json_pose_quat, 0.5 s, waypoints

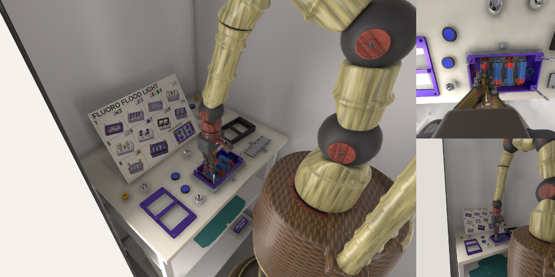R 401 -88 55, 0 -1 -100, -33 -94 1, 0. Base. Camera 166 514 775, 29 -70 -66, -93 -38 0
{"arm": {"position": [0.401, -0.088, 0.055], "rotation": [0.004, 0.986, -0.167, -0.001], "gripper": 0.000}, "base": [0.000, 0.000, 0.000]}

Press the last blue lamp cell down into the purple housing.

{"arm": {"position": [0.401, -0.088, 0.042], "rotation": [0.002, 0.986, -0.167, -0.001]}}
